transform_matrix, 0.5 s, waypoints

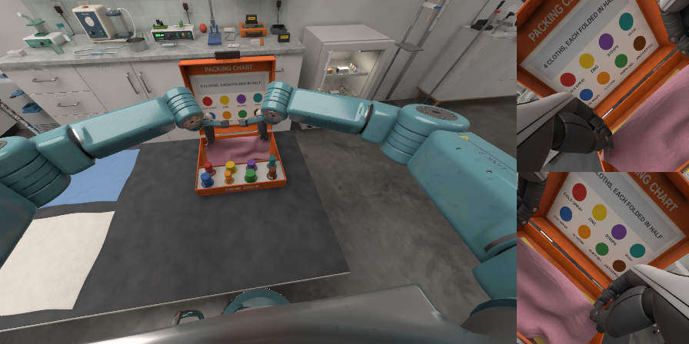R 631 -93 113, 2 0 -100, 100 0 2, 0, tips 20 46 121, 21 60 125, 5 37 119. L 632 91 114, 2 0 -100, -100 0 -2, 0, tips 15 -49 124, 20 -62 125, 4 -59 124. Base. Head -8 52. Camera 155 -10 523, 61 -9 -79, -14 -99 0
right matrix: 0.001 1.000 0.016 0.631 1.000 -0.001 -0.005 -0.093 -0.005 0.016 -1.000 0.113; gripper: 0.000; thumb: 0.020 0.046 0.121; index: 0.021 0.060 0.125; middle: 0.005 0.037 0.119
left matrix: -0.001 -1.000 0.017 0.632 -1.000 0.001 0.000 0.091 0.000 -0.017 -1.000 0.114; gripper: 0.000; thumb: 0.015 -0.049 0.124; index: 0.020 -0.062 0.125; middle: 0.004 -0.059 0.124
base: 0.000 0.000 0.000
head: -0.139 0.907

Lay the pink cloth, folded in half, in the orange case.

right matrix: 0.001 1.000 -0.001 0.663 1.000 -0.001 0.000 -0.093 0.000 -0.001 -1.000 0.093; thumb: 0.019 0.066 0.110; index: 0.020 0.042 0.117; middle: 0.005 0.036 0.120
left matrix: -0.005 -1.000 0.010 0.664 -1.000 0.005 -0.002 0.091 0.002 -0.010 -1.000 0.094; thumb: 0.019 -0.078 0.109; index: 0.020 -0.045 0.118; middle: 0.005 -0.051 0.120
base: 0.000 0.001 0.000
